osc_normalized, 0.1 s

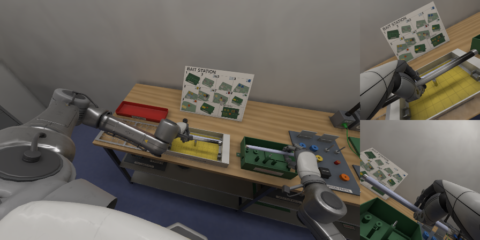R 604 -269 171, 66 12 -74, 73 13 67, 10, tips 16 37 134, 26 63 135, 7 64 135, -11 46 61. L 537 178 103, 1 -19 -98, -99 -17 2, 0, tips 19 -51 131, 26 -57 135, 6 -43 131, -11 -47 60. Base. Head 24 49. Camera 127 30 760, 60 26 -75, 40 -92 0

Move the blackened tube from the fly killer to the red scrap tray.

[0.000, 0.000, 0.000, 0.000, 0.000, 0.000, 1.00, 0.006, 0.000, -0.001, 0.000, 0.000, 0.000, 0.000, 0.000, 0.000, 0.000, 0.000, 0.000, 0.047, 0.128, 0.004, 0.013, 0.001, -0.007, 0.99, 0.000, 0.000, 0.000, 0.000, 0.000, 0.000, 0.000, 0.000, 0.000, 0.000, 0.000, 0.000, 0.000, 0.000, 0.000, 0.000, 0.000]
